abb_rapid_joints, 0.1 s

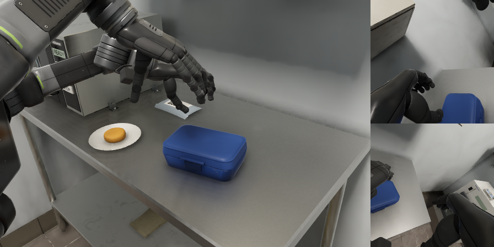R joints 130 18 -86 88 -92 94 -110, 486 -13 301, 0 0 -100, 100 0 0, 96, tips 15 -12 123, 21 106 124, 4 106 125, -13 107 122, -28 104 102. L joints 100 42 -74 119 41 -95 74, 540 161 203, 41 9 -91, -90 -11 -42, 53, tips 16 -16 124, 21 -83 126, 4 -85 125, -12 -85 122, -27 -87 110. Torso joints 248. Camera 527 -528 522, -2 88 -48, 100 -1 -6
T_ROB_R: MoveAbsJ [129.8,18.1,-85.9,87.9,-91.8,93.5,-110.3], vmax, fine, tool0;
T_ROB_R: g_MoveTo 96.0;
T_ROB_R: Set_thumb [14.9,-12.0,123.1];
T_ROB_R: Set_index [21.1,105.6,124.2];
T_ROB_R: Set_middle [3.9,106.3,125.3];
T_ROB_R: Set_ring [-12.6,106.7,121.6];
T_ROB_R: Set_little [-28.2,104.3,102.2];
T_ROB_L: MoveAbsJ [99.9,41.8,-73.8,118.5,41.2,-95.5,73.5], vmax, fine, tool0;
T_ROB_L: g_MoveTo 52.6;
T_ROB_L: Set_thumb [15.7,-16.3,124.2];
T_ROB_L: Set_index [20.9,-82.6,125.6];
T_ROB_L: Set_middle [4.1,-85.2,125.4];
T_ROB_L: Set_ring [-12.4,-85.1,121.6];
T_ROB_L: Set_little [-27.0,-86.8,109.5];
Set_torso [247.9];

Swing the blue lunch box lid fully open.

T_ROB_R: MoveAbsJ [129.9,18.0,-85.9,87.8,-91.7,93.5,-110.3], vmax, fine, tool0;
T_ROB_L: MoveAbsJ [96.1,37.9,-81.6,126.7,25.1,-102.6,85.7], vmax, fine, tool0;
T_ROB_L: g_MoveTo 52.9;
T_ROB_L: Set_thumb [14.7,-10.3,124.2];
T_ROB_L: Set_index [20.9,-83.6,125.6];
T_ROB_L: Set_middle [4.1,-83.3,125.3];
T_ROB_L: Set_ring [-12.4,-84.3,121.6];
T_ROB_L: Set_little [-27.0,-86.1,109.5];
